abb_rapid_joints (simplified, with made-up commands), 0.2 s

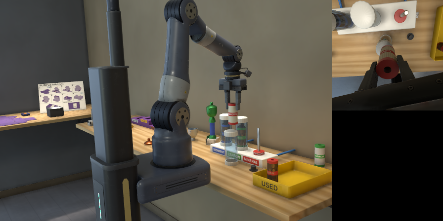R joints -12 17 96 1 67 -1, 427 82 257, 0 1 -100, 22 -97 -1, 39. Torso joints 527. Base. Camera -588 -1045 503, 51 84 -16, 85 -52 -5
MoveAbsJ [-12.1,17.0,95.8,0.7,67.2,-1.1], v10, fine, tool0;
g_MoveTo 39.5;
Set_torso [526.5];
Set_base [0.0,0.0,0.0];

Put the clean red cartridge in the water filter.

MoveAbsJ [-7.0,23.9,87.9,0.3,68.3,0.4], v300, fine, tool0;
g_MoveTo 34.6;
Set_base [0.1,0.0,0.0];
